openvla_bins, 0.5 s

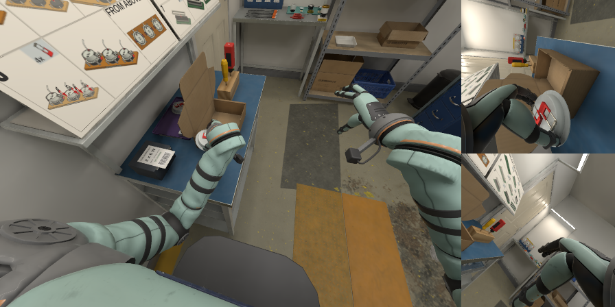R 284 -107 420, -1 -9 100, -8 -99 -9, 81, tips 13 -10 103, 18 89 104, 3 90 105. L -79 -55 567, -55 30 78, -18 87 -47, 64, tips 14 0 105, 18 -78 106, 4 -76 105. Base. Camera 563, -4 -56 -82

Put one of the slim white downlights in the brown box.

128 128 128 128 128 128 255 128 128 128 128 128 128 128 128 128 154 84 200 102 161 127 156 127 128 128 128 128 128 128 128 128 128 128 128
